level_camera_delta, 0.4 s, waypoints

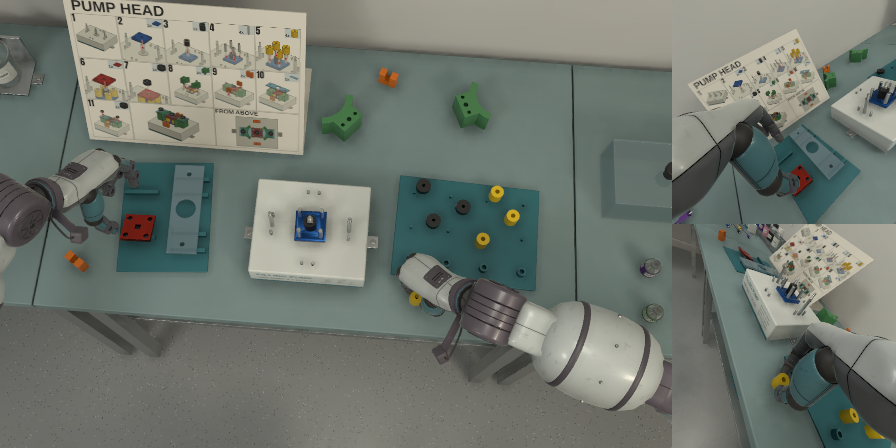R 159 1408 334, 0 100 0, -62 0 78, 8, tips 21 37 153, 24 76 154, 9 54 89. L -355 1277 464, 20 98 -6, -32 0 -95, 43, tips 21 -15 153, 21 -101 154, 8 -55 93. Base. Camera 1437, 1 95 32, 100 -1 0

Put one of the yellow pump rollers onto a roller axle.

R497472502500500500492t501508498i501493498m500500494 L500500500500500500501t500500500i500500500m500500500 B500500500
